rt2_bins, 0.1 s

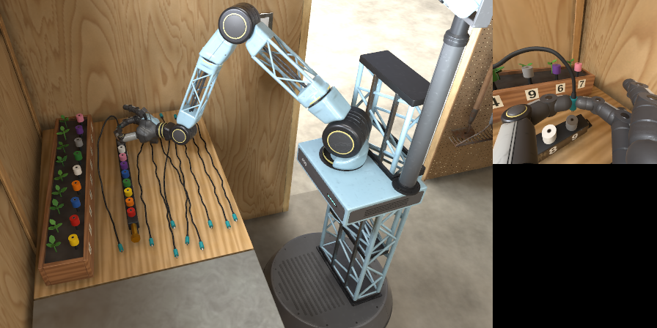R 760 -501 996, 79 -59 -14, -59 -80 4, 4, tips 0 -17 157, 30 94 176, 0 10 160, -30 94 176. Base. Camera 822 1014 2073, -28 -70 -66, -93 36 2

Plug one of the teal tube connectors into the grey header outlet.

0 129 127 125 128 126 128 255 128 128 128 128 128 128 128 128 128 128 128 128 128 128 128
